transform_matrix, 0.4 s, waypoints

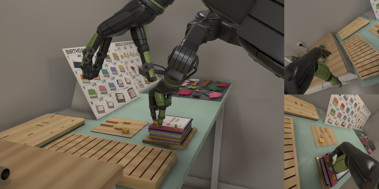R 461 -87 49, 1 1 -100, 63 -77 -1, 9, tips 14 30 124, 15 63 125, 7 45 63, -11 43 56, -22 42 51. L 457 240 240, 0 0 -100, -100 0 0, 96, tips 15 12 123, 21 -106 124, 4 -106 125, -13 -107 122, -28 -104 102. Base. Camera 261 763 331, 27 -93 -23, -96 -29 2
right matrix: 0.773 0.634 0.007 0.461 0.634 -0.773 0.013 -0.087 0.014 -0.005 -1.000 0.049; gripper: 0.009; thumb: 0.014 0.030 0.124; index: 0.015 0.063 0.125; middle: 0.007 0.045 0.063; ring: -0.011 0.043 0.056; little: -0.022 0.042 0.051
left matrix: 0.000 -1.000 -0.002 0.457 -1.000 0.000 0.000 0.240 0.000 0.002 -1.000 0.240; gripper: 0.096; thumb: 0.015 0.012 0.123; index: 0.021 -0.106 0.124; middle: 0.004 -0.106 0.125; ring: -0.013 -0.107 0.122; little: -0.028 -0.104 0.102
base: 0.000 0.000 0.000

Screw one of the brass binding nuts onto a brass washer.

right matrix: 0.973 -0.233 0.000 0.460 -0.233 -0.973 0.004 -0.088 -0.001 -0.004 -1.000 0.049; gripper: 0.000; thumb: 0.016 0.041 0.121; index: 0.017 0.053 0.122; middle: 0.007 0.044 0.063
